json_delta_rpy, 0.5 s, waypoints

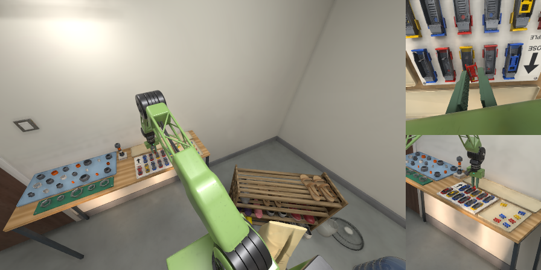R 999 148 57, 0 0 -100, -19 98 0, 19. Base. Camera 17 156 930, 71 -36 -61, -45 -89 0

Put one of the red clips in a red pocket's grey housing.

{"arm": {"position": {"x": -2.9, "y": 40.8, "z": -15.8}, "rotation": {"roll": 0.4, "pitch": -0.1, "yaw": -11.1}, "grip": 0.15}}
